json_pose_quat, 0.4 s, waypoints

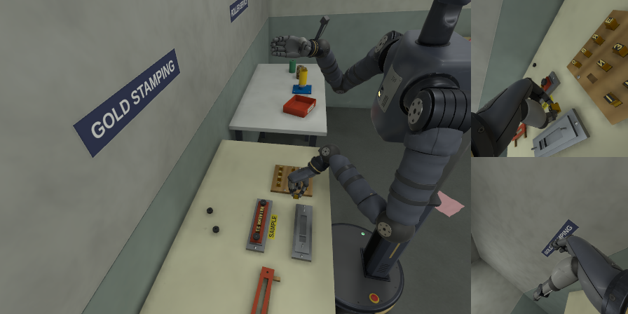R 433 -82 1457, 5 98 17, 98 -8 20, 96, tips 15 -12 123, 21 106 124, 4 106 125, -13 107 122, -28 104 102. L 371 123 932, 1 34 -94, -100 2 0, 3, tips 15 -33 124, 16 -59 125, 6 -44 64, -10 -41 57, -22 -41 52. Base. Camera 396 820 1726, 23 -73 -65, -97 -23 -9
{"right": {"position": [0.433, -0.082, 1.457], "rotation": [0.467, -0.418, -0.489, -0.607], "gripper": 0.096, "thumb": [0.015, -0.012, 0.123], "index": [0.021, 0.106, 0.124], "middle": [0.004, 0.106, 0.125], "ring": [-0.013, 0.107, 0.122], "little": [-0.028, 0.104, 0.102]}, "left": {"position": [0.371, 0.123, 0.932], "rotation": [0.125, -0.689, 0.703, 0.121], "gripper": 0.003, "thumb": [0.015, -0.033, 0.124], "index": [0.016, -0.059, 0.125], "middle": [0.006, -0.044, 0.064], "ring": [-0.010, -0.041, 0.057], "little": [-0.022, -0.041, 0.052]}, "base": [0.000, 0.000, 0.000]}

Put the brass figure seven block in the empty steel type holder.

{"right": {"position": [0.433, -0.083, 1.457]}, "left": {"position": [0.353, 0.214, 0.932], "rotation": [0.126, -0.690, 0.703, 0.122], "gripper": 0.000, "thumb": [0.016, -0.043, 0.120], "index": [0.017, -0.049, 0.122], "middle": [0.006, -0.045, 0.062], "ring": [-0.010, -0.043, 0.055], "little": [-0.021, -0.041, 0.051]}}
